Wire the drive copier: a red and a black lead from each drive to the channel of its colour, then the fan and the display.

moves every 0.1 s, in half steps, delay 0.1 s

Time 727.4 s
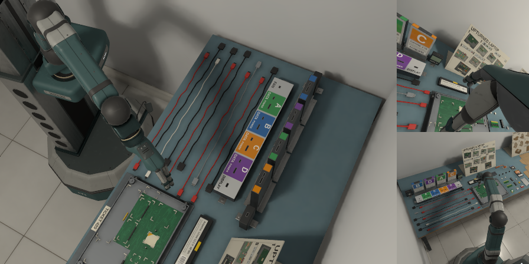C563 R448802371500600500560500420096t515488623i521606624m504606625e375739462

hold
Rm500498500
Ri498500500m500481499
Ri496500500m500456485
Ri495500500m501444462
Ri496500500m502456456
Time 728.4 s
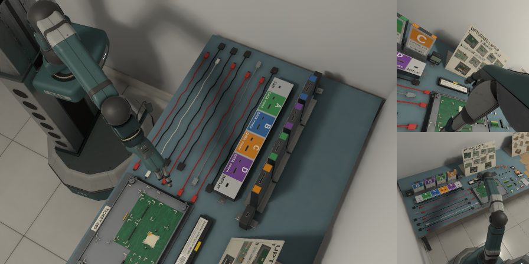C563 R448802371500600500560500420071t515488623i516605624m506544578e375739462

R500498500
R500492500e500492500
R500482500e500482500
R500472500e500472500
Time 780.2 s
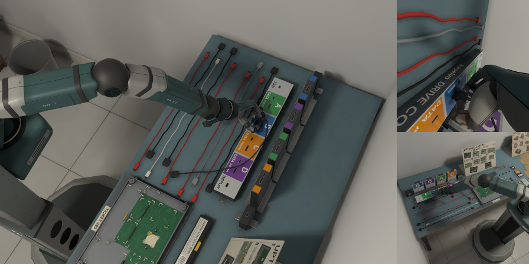C563 R528845426565562455546515588008t517530607i518562608m506545562e425741411

R499504506498496485500
R498504504504500483500
R500504500511506491500
R502506499514508496500
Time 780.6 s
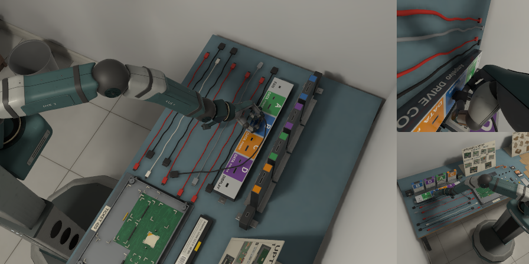C563 R528845426571555457546510588008t517530607i518562608m506545562e425742411

R500506500506502494500
R498506504495496489500
R498506504490492488500
R498508504490494488500
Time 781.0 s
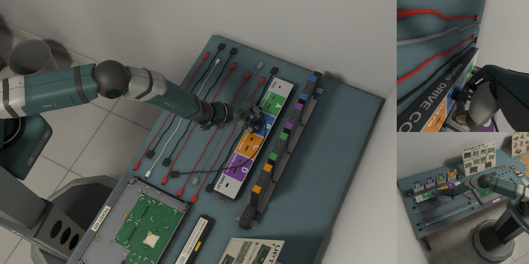C563 R528845426574552457547506588008t516530607i518562608m506545562e425743411

R498508501499498491500
R499508498510504496500
R500508500510504501500
hold
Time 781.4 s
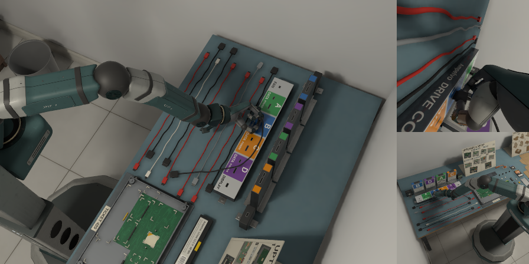C563 R528845426576549458547503588008t516530607i518562608m506545562e425744411

hold
R500508500500500500500
hold
R500508500501502502500t505523487i505478485m500500501
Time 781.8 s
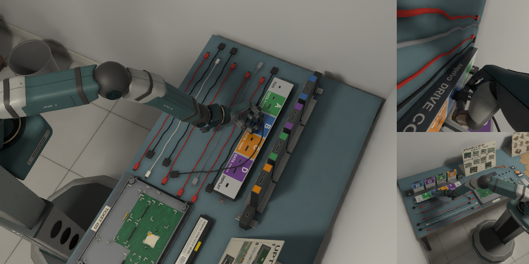C563 R528845426576549458548502588008t516530607i518562608m506545562e425744411

R502510499505504504500t506527484i506475482
R501512497508506505500i506474482
R498514497511506502500t506527483
R496516498
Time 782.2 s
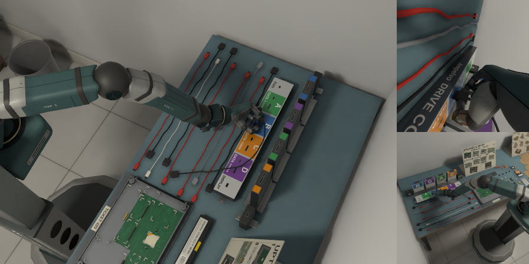C563 R528845425574553458550499587008t517530606i518562608m506545563e425744410

R497520499496498500500
R498520501493496500500
R497522499498500501500t504527483
R496522498504502502500
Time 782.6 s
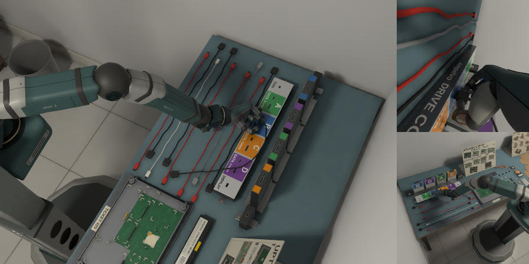C563 R528846425574552458550499587007t517531606i518562608m506545563e425745410

hold
hold
R500520500494498506500
R500520500493498507500
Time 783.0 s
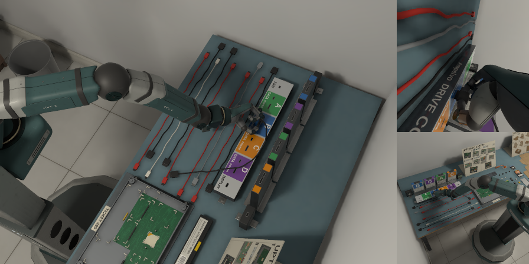C563 R528846425574553458551497586007t515531606i518562608m506545563e425745410

R496520498503502505500
R493520497512506500500
R494520499502500496500
R496520500488494496500
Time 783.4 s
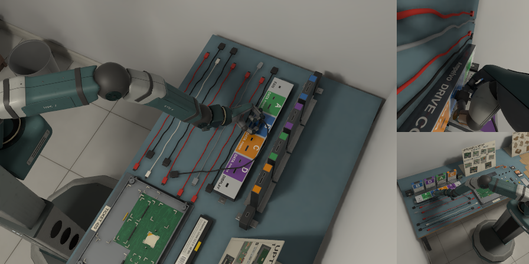C563 R528846425572555459552495585007t515531606i518562608m506545563e425745410

hold
R497520499499500503500
hold
hold
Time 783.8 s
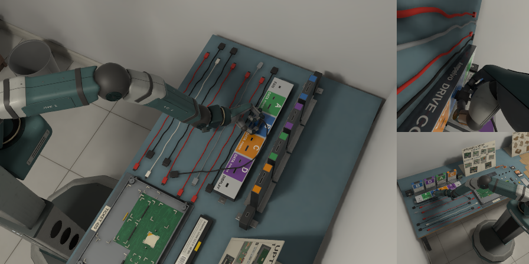C563 R528846425574553458551497586007t515531606i518562608m506545563e425745410

R498520501495498503500
R498520501493496507500
R497520499503502505500
R493520497513506501500
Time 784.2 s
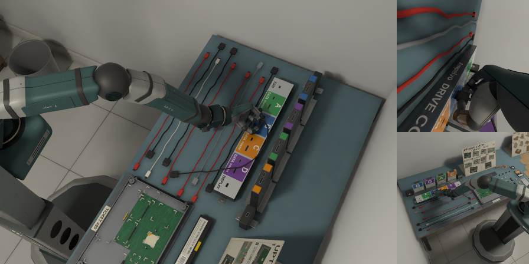C563 R528846425573554458550500586007t515531606i518562608m506545563e425744410

R494520499501500497500
R497522502488492496500
hold
R497520499499500503500
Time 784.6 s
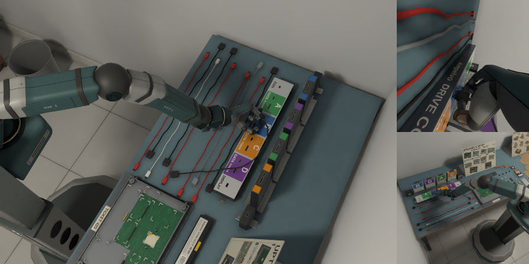C563 R528846425574552458550498587007t515531606i518562608m506545563e425745410

R497520499
R497520499501500502500
hold
hold
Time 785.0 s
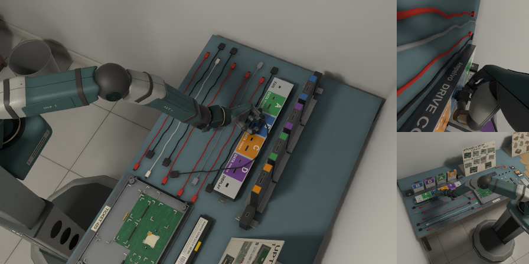C563 R528846425574553458551497586007t515531606i518562608m506545563e425745410

R498520501493498504500
R498520501493496507500
R497520499503502505500
R493520497513506501500
R494522499501500497500
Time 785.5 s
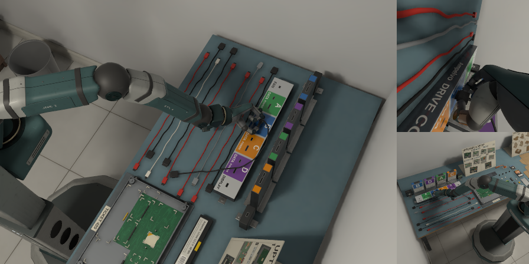C563 R528846425572556458552497586007t515531606i518562608m506545563e425745410

R497522502488492496500
R497520502490494499500
R497520499499500503500
hold
